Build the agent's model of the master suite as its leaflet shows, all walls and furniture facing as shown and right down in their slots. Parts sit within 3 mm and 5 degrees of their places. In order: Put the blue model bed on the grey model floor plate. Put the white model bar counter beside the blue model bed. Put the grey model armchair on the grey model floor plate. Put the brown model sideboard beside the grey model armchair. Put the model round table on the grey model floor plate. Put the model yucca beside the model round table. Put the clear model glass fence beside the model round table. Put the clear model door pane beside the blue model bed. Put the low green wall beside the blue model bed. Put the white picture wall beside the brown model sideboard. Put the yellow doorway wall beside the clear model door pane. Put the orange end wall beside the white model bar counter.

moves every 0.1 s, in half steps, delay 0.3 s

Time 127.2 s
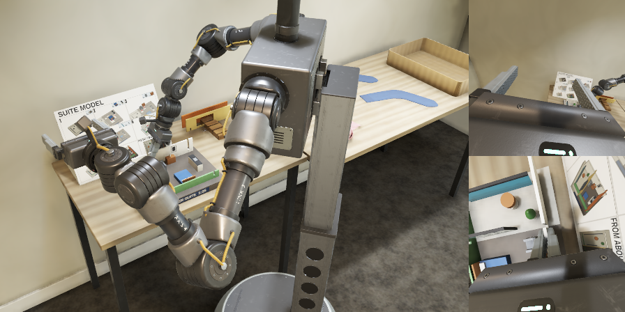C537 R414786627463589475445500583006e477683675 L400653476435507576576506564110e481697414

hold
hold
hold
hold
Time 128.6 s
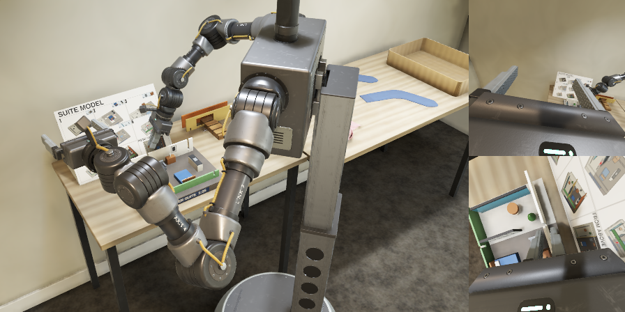C537 R415773630459589482459500591016e480676681 L400653476436507576576506564110e481697414

R541502569499560499500
R540500565501562499500
R538500564501562499503
R538500561501562499500
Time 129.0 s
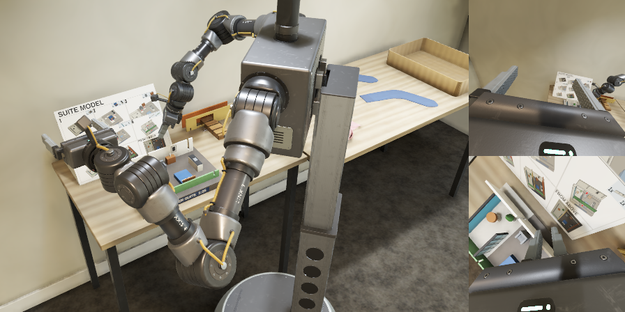C537 R423771645455589499498500600020e488675688 L400653476436507576576506564110e481697414

R540502562500562500500
R538500561500562500500
R540500559501562499500
R537500557501562499500e492504494
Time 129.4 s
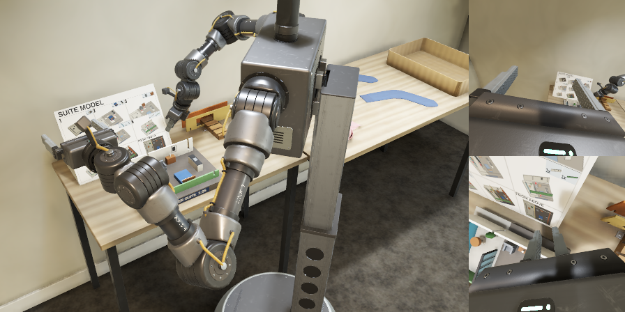C537 R431771658459590517539500592023e492676691 L400653476435507576576506564110e481697414

R538500555501562499500e492500497
R538500555500562500500e493500496
R540500557500562500500e496502496
R541500555500562497500e489488497
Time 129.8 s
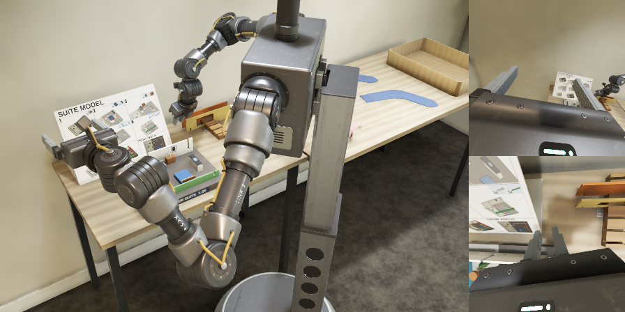C537 R438771670470590532573500568023e492677691 L400653476435507576576506564110e481697414

R541500555500562497500e483476497
R540500554500560500500e482472496
R541500552500560500500e486470500
R542498554499562499500e490472501
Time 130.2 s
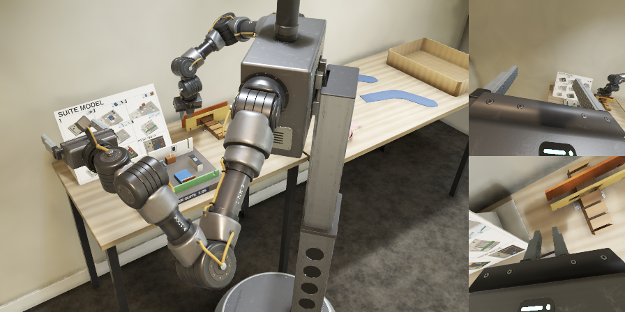C537 R446771681486590541595500532023e492677691 L400653476435507576576506564110e481697414

R544498555499562499500e499482504
R548500562500562500500e506484508
R552502566501560499500e511486511
R554504571500558500500e517492514
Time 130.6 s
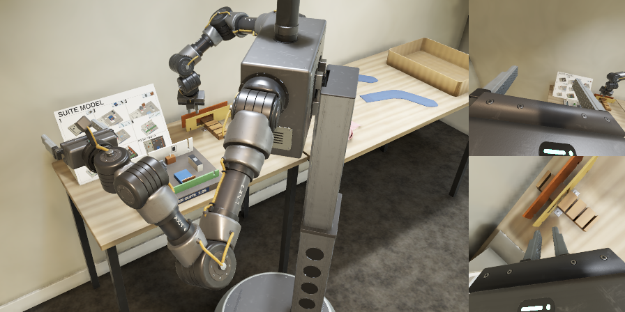C537 R454771691503590543600500492023e489671691 L400653476435507576576506564110e481697414

R555508569500560500500
R552514564500558500500
R548520554500556500500
R540526542500548500500
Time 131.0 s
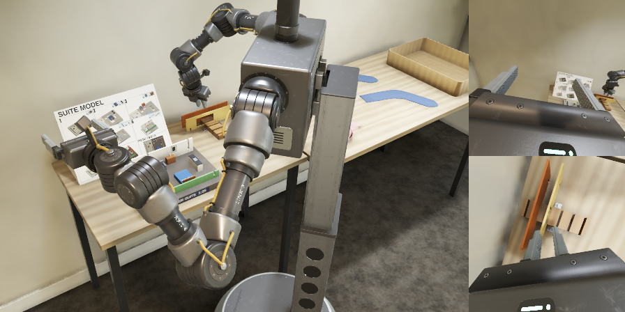C537 R464772704521590538588500452023e491669693 L400653476435507576576506564110e481697414

R530528530500538500500
R520526517500522500500
R513520510
R508514506
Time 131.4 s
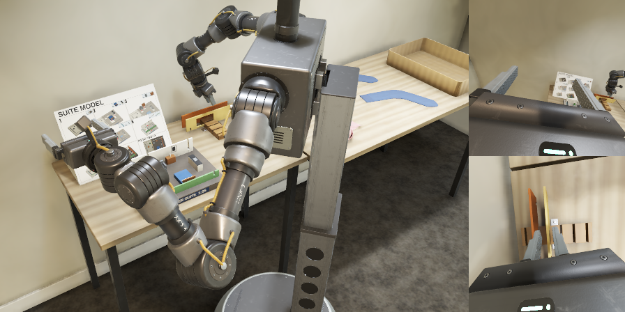C537 R473775716533590527563500423023e494673694 L400653476435507576576506564110e481697414

R506510503
hold
hold
hold
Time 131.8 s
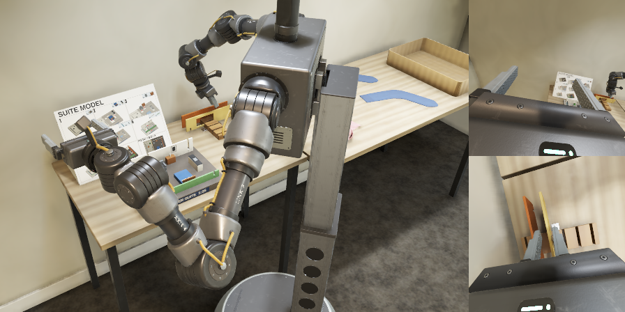C537 R476780718536590524555500417023e494676693 L400653476435507576576506564110e481697414

R504514504
R510528507
R516538510
R514538511
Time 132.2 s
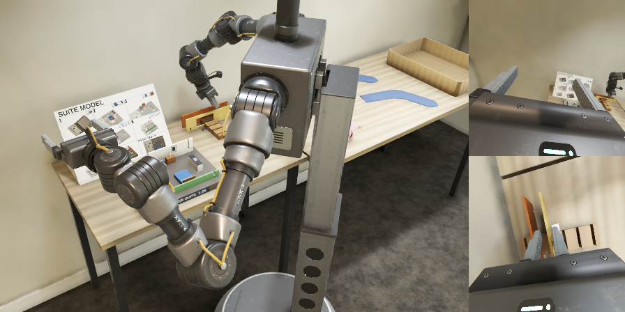C537 R476780718536590524556500417023e495677693 L400653476435507576576506564110e481697414

R513532510
R508524506
R506514503
R504508501
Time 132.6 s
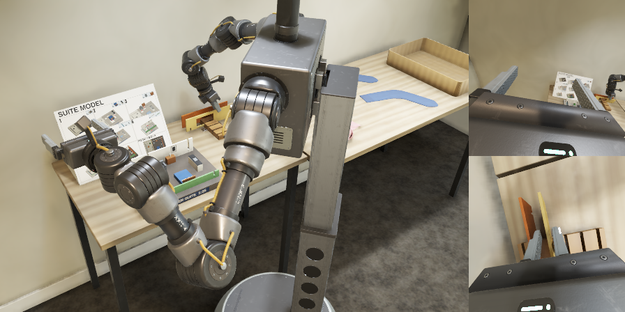C537 R479788720536590524556500417023e495681691 L400653476435507576576506564110e481697414

hold
hold
hold
R500500500500500500478
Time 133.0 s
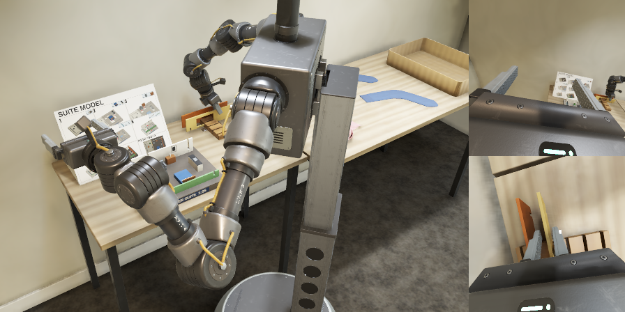C537 R480790721536590524556500417023e495684690 L400653476435507576576506564110e481697414

hold
hold
hold
hold
hold
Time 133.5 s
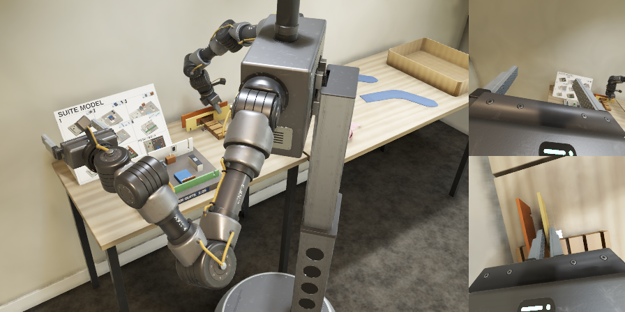C537 R480790721536590524556500417006e495684690 L400653476435507576576506564110e481697414

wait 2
R500482500
R499458499
R496430496500498500500
R493412487500496500500
R477404463500482500500e513424530
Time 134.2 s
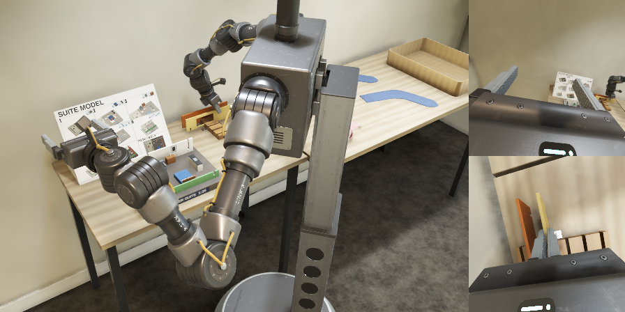C537 R480789721536590524556500417005e495684690 L400653476435507576576506564110e481697414

R460408435500466500500e493420516
R445432408499456499500e460434492
R433454388499452499500e438450472
R428476380500450497500e422476453
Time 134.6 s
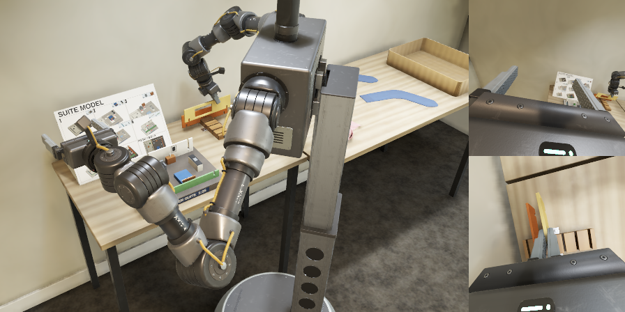C537 R478774718534590526560501420005e499671697 L400653476435507576576506564110e481697414

R425486380500448500500e417482442
R426492378500446500500e411480431
R426492378500444500500e415486424
R428492380499444499500e424492424
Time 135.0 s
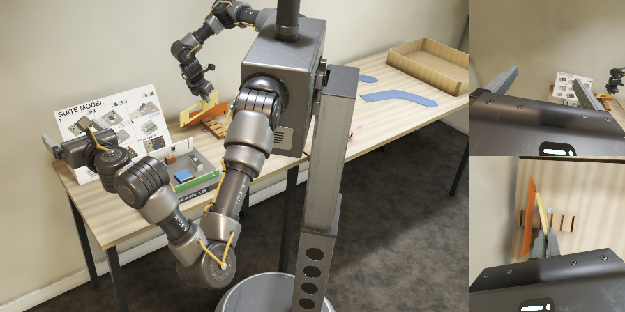C537 R466763698524590536582500443005e489661693 L400653476435507576576506564110e481697414

R425490377497444500500
R426492378500444500500
R422488374500444500500
R426492376500446500500
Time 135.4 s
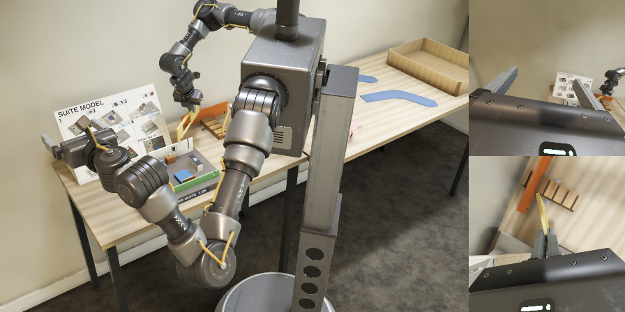C537 R452762674510590542597500477005e473658678 L400652476435507576576506564110e481697414

R426492376499448501500e450498405
R428492380499454501500e455492401
R431496383500460500500e462500402
R441504395500466500500e472508415
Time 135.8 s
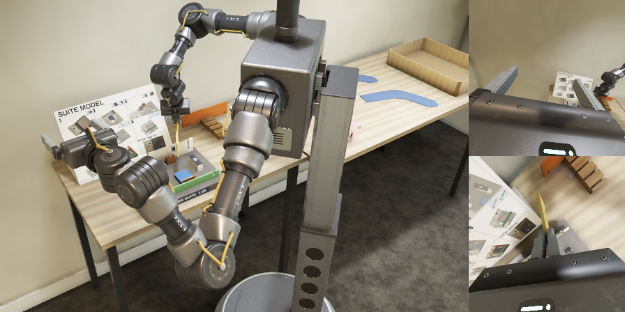C537 R437760649494590543599499514005e461659661 L400653476435507576576506564110e481697413

R449512410499470501500e480516426
R460522435499474501500e487514445
R473530456499478501500e493520459
R486530475499486501500e500528483
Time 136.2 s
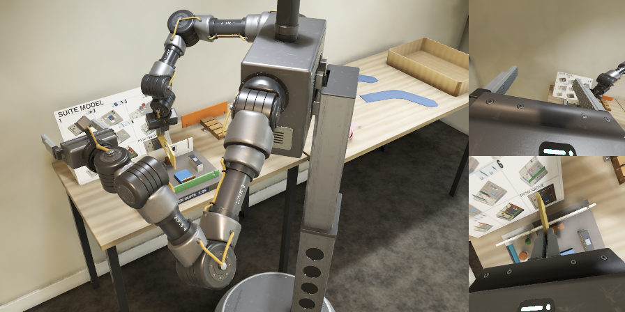C537 R424759626483590540591499542005e453659642 L400653476435507576576506564110e481697414

R493524487e503528494
R499516499e503520500
R501510501e501510499
R501504501500500500500e501508501
